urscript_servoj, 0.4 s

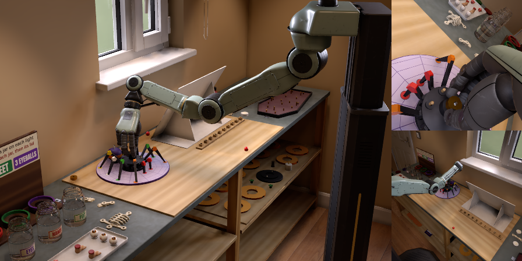R joints 21 50 53 38 -108 -90, 714 -117 86, -1 0 -100, 17 98 0, 17, tips 20 38 148, 32 74 150, 8 74 150, -13 49 71. Torso joints 548. Base. Camera 281 1857 979, 9 -92 -37, -100 -10 1
servoj([0.3633, 0.8801, 0.9241, 0.6633, -1.8769, -1.5726])
rq_move(218)
set_thumb([0.020, 0.038, 0.148])
set_index([0.032, 0.074, 0.150])
set_middle([0.008, 0.074, 0.150])
set_ring([-0.013, 0.049, 0.071])
set_torso([0.548])
set_base([0.000, 0.000, 0.0000])

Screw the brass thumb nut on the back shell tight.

servoj([0.3704, 0.6712, 1.3292, 0.5975, -1.7151, -1.0338])
rq_move(250)
set_thumb([0.021, 0.050, 0.145])
set_index([0.030, 0.067, 0.148])
set_middle([0.008, 0.068, 0.148])
set_ring([-0.013, 0.050, 0.068])
set_base([0.000, 0.000, -0.0003])
